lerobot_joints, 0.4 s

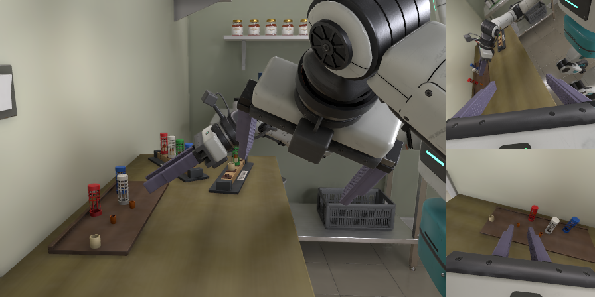R joints 78 16 -65 88 -147 72 49, 683 7 945, 81 24 -54, 29 -96 0, 35. L joints 70 78 -31 105 -46 90 -64, 387 258 1059, 17 -76 -62, -93 8 -35, 128. Torso joints 216. Base. Camera 380 747 1196, 20 -95 -22, -98 -20 0
{"right_j1.pos": 77.5, "right_j2.pos": 15.8, "right_j3.pos": -64.8, "right_j4.pos": 88.3, "right_j5.pos": -146.8, "right_j6.pos": 72.2, "right_j7.pos": 49.2, "right_grip.pos": 28, "left_j1.pos": 69.7, "left_j2.pos": 77.8, "left_j3.pos": -31.0, "left_j4.pos": 104.6, "left_j5.pos": -46.4, "left_j6.pos": 90.2, "left_j7.pos": -63.7, "left_grip.pos": 100, "t1.pos": 215.7, "forward.pos": 0.0, "left.pos": 0.0, "turn_left.pos": 0.0}

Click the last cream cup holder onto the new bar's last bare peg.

{"right_j1.pos": 79.9, "right_j2.pos": 1.8, "right_j3.pos": -66.1, "right_j4.pos": 67.1, "right_j5.pos": -144.2, "right_j6.pos": 60.2, "right_j7.pos": 40.6, "right_grip.pos": 28, "left_j1.pos": 69.7, "left_j2.pos": 77.8, "left_j3.pos": -31.0, "left_j4.pos": 104.6, "left_j5.pos": -46.3, "left_j6.pos": 90.1, "left_j7.pos": -63.8, "left_grip.pos": 100, "t1.pos": 215.6, "forward.pos": -0.1, "left.pos": 0.0, "turn_left.pos": 0.0}
